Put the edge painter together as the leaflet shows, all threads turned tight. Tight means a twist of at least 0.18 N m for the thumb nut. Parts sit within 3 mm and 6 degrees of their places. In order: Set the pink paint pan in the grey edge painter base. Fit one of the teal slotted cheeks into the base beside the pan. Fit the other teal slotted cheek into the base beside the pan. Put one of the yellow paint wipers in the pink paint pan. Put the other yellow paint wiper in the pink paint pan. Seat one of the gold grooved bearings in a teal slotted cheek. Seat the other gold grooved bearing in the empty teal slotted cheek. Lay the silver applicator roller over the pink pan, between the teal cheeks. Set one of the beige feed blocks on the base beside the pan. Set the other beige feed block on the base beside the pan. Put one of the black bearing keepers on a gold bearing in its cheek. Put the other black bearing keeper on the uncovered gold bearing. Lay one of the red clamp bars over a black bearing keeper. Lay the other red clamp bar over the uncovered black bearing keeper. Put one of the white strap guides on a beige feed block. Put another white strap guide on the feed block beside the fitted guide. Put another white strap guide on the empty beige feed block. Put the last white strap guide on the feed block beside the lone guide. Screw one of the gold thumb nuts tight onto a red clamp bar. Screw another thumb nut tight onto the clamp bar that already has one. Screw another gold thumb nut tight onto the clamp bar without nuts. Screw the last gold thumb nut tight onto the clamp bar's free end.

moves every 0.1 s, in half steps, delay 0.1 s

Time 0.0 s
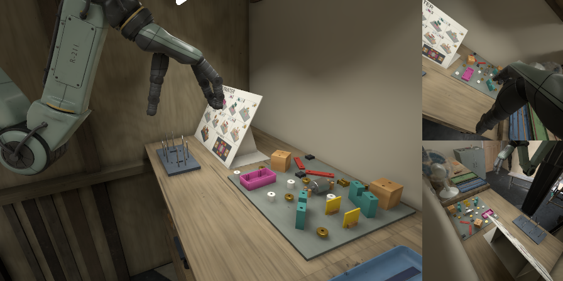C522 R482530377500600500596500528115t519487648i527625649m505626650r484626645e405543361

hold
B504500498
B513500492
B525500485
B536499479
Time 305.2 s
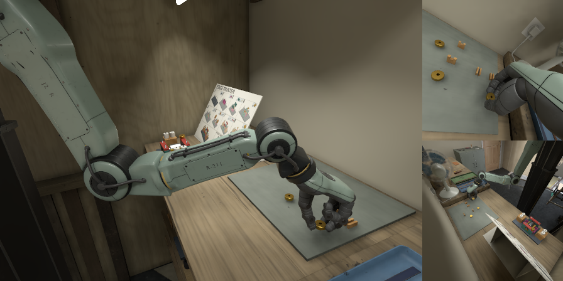C522 R555600364500600500599500511016t520537649i531573650m508572650r487550571e441562362

R442464574500472500500t500514496i498493498m500493497r500501497
R432472585501468503500t500516495i498492497m499492496
R432478587501468503500r500501498
R434482588502468501500r500501499
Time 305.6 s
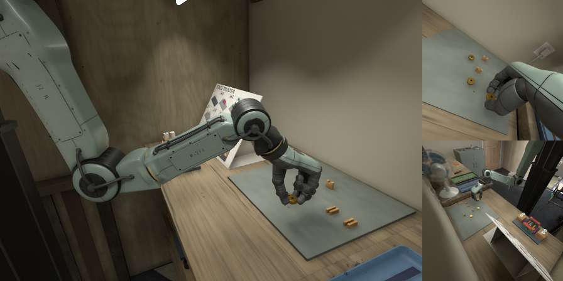C522 R541593381500600500594500533016t520537649i531573650m508571650r487551568e432564365

R431484589502466501500m500493497
R431484589501466503500
R431484589503468503500
R431484589503468503500
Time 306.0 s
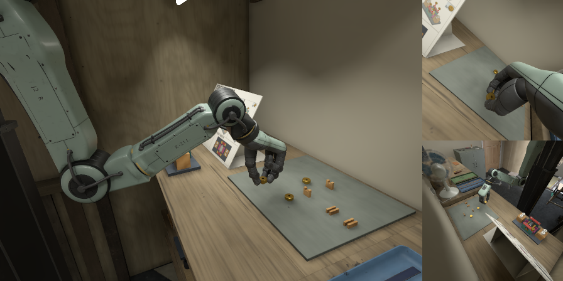C522 R526590401500600500584500555016t520537649i531573650m508572650r486552567e425565367

R431484589501466503500
R431484589501466503500
R433484592504466501500
R431484591504466501500
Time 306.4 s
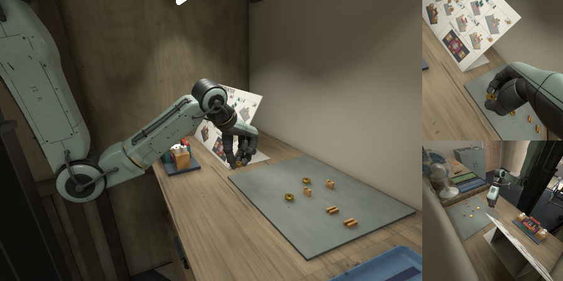C522 R511586421500600501567500574016t520537649i531573650m508572650r486552567e421566368

R431484589501468503500
R431482589501468503500t499515496
R431482591503466503500
R431484591503466503500
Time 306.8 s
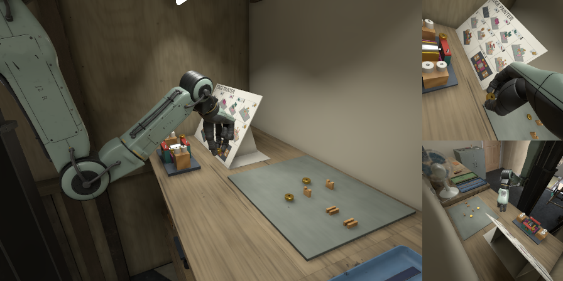C522 R495582440499600500546500589016t520537649i531573650m508572650r486552567e422566371

R433484590503466503500
R431486589501466503500
R431488591501468503500
R434492588504470501500
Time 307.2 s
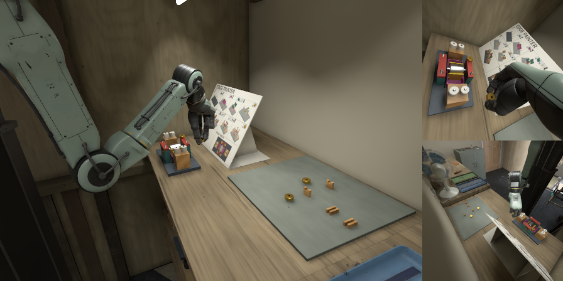C522 R482580458498600500526500597016t519537649i531573650m508572650r486552567e424565376

R440498582504470501500
R449508566501474503500
R464520547501482503500
R481524527
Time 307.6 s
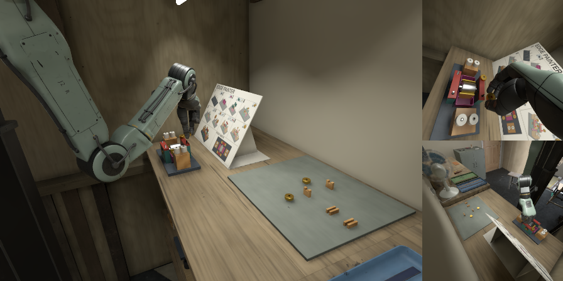C522 R469581475497600500504500600016t519537649i531573650m508572650r486552567e427563384

R493522510502496501500
R499514502502498501500
R500506500
hold
